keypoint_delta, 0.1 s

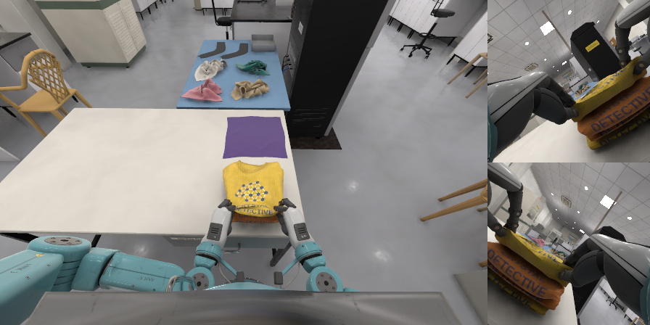R 110 541 233, -23 70 68, -5 -70 71, 3, tips 16 35 124, 22 51 126, 5 54 125. L -38 540 234, 22 70 68, -5 71 -70, 2, tips 15 -35 124, 20 -52 126, 6 -52 126. Base. Head 0 52. Camera 1448, 0 79 62, 100 0 0

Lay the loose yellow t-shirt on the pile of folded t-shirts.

R500500500501518481499481518t499487500i499520500m498516500 L500500500499519480501480519t500514500i501481500m498480500 B500500500 E500500
